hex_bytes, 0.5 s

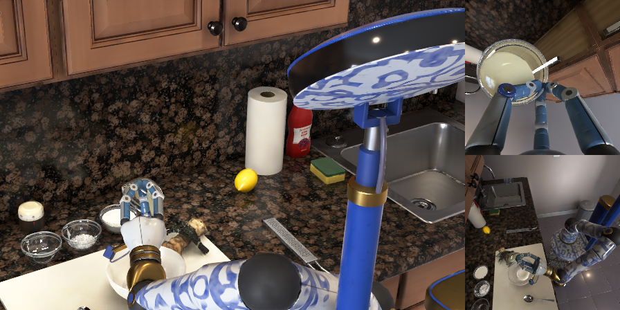R -161 805 1358, -13 -45 89, -11 -88 -46, 0, tips 0 -10 145, 2 4 146, -8 0 146. Camera 1100, 1 47 88, 100 -3 0

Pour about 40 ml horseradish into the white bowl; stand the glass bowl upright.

8CB301604AFE8797E4CDF800800800800800800800800800
